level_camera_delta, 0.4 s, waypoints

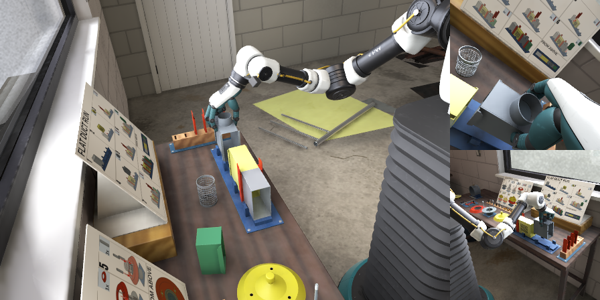R -60 583 1009, 0 100 0, -97 0 -23, 48, tips 15 15 124, 24 78 125, 6 78 125, -10 43 56, -22 42 51. Base. Camera 1521, -6 56 83, 99 10 0

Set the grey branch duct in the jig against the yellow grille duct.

R512512494500497500486t501516498i499491499m499492499r500500500l500500500 B500500500
